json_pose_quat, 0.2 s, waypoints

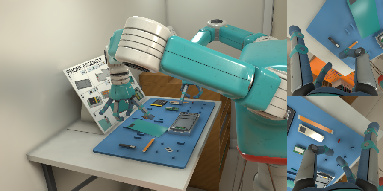R 356 -211 51, -1 -3 -100, -96 28 0, 14, tips 0 -14 111, 92 0 112, 0 14 111, -96 0 108. L 481 206 126, -1 0 -100, -2 -100 0, 26, tips 0 20 111, 94 0 110, 0 -20 111, -96 0 109. Base. Camera 83 892 480, 40 -85 -33, -91 -39 -9
{"right": {"position": [0.356, -0.211, 0.051], "rotation": [0.011, 0.602, -0.799, 0.010], "gripper": 0.014, "thumb": [0.000, -0.014, 0.111], "index": [0.092, 0.000, 0.112], "middle": [0.000, 0.014, 0.111], "ring": [-0.096, 0.000, 0.108]}, "left": {"position": [0.481, 0.206, 0.126], "rotation": [0.001, -1.000, 0.011, 0.004], "gripper": 0.026, "thumb": [0.000, 0.020, 0.111], "index": [0.094, 0.000, 0.110], "middle": [0.000, -0.020, 0.111], "ring": [-0.096, 0.000, 0.109]}, "base": [0.000, 0.000, 0.000]}

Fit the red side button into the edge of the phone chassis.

{"right": {"position": [0.359, -0.231, 0.046], "rotation": [0.014, 0.678, -0.735, 0.014], "index": [0.096, 0.000, 0.109], "ring": [-0.097, 0.000, 0.108]}, "left": {"position": [0.482, 0.207, 0.126], "rotation": [0.002, -1.000, 0.012, 0.003], "index": [0.096, 0.000, 0.109], "ring": [-0.095, 0.000, 0.109]}, "base": [0.000, 0.000, 0.001]}
